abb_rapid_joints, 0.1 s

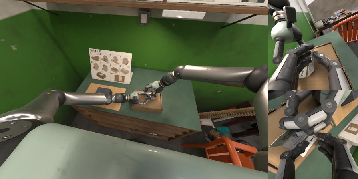R joints 90 27 -120 88 -33 17 95, 553 -19 907, -3 51 -86, 48 76 44, 25, tips 0 -22 145, 23 21 147, 0 21 146, -23 22 146. L joints 46 45 -95 97 11 23 107, 486 -26 928, 26 -96 -12, -84 -16 -52, 3, tips 0 7 143, 23 -6 145, 0 -13 148, -23 -7 146. Torso joints 815. Base. Head 11 54. Camera 124 15 1531, 57 12 -81, 20 -98 0
T_ROB_R: MoveAbsJ [90.5,26.6,-120.3,88.0,-32.7,16.9,94.5], vmax, fine, tool0;
T_ROB_R: g_MoveTo 25.1;
T_ROB_R: Set_thumb [0.0,-21.7,144.9];
T_ROB_R: Set_index [23.0,21.1,146.5];
T_ROB_R: Set_middle [0.0,21.0,146.3];
T_ROB_R: Set_ring [-23.0,21.6,146.5];
T_ROB_L: MoveAbsJ [46.0,44.8,-95.4,96.5,10.9,22.8,107.2], vmax, fine, tool0;
T_ROB_L: g_MoveTo 3.1;
T_ROB_L: Set_thumb [0.0,7.5,143.4];
T_ROB_L: Set_index [23.0,-6.0,145.2];
T_ROB_L: Set_middle [0.0,-13.3,147.9];
T_ROB_L: Set_ring [-23.0,-6.6,146.0];
Set_torso [814.8];
Set_base [0.0,0.0,0.0];
Set_head [11.5,54.4];

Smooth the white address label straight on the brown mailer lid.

T_ROB_R: MoveAbsJ [89.9,26.6,-120.4,87.6,-32.2,16.7,94.2], vmax, fine, tool0;
T_ROB_R: g_MoveTo 35.2;
T_ROB_R: Set_thumb [0.0,-32.0,147.6];
T_ROB_R: Set_index [23.0,21.0,146.5];
T_ROB_R: Set_middle [0.0,21.0,146.4];
T_ROB_R: Set_ring [-23.0,21.4,146.4];
T_ROB_L: MoveAbsJ [46.1,44.7,-95.4,96.4,10.8,22.7,107.3], vmax, fine, tool0;
T_ROB_L: g_MoveTo 10.5;
T_ROB_L: Set_thumb [0.0,13.7,144.2];
T_ROB_L: Set_index [23.0,-8.4,145.3];
T_ROB_L: Set_middle [0.0,-14.3,147.9];
T_ROB_L: Set_ring [-23.0,-8.7,146.1];
Set_base [0.1,0.0,0.0];
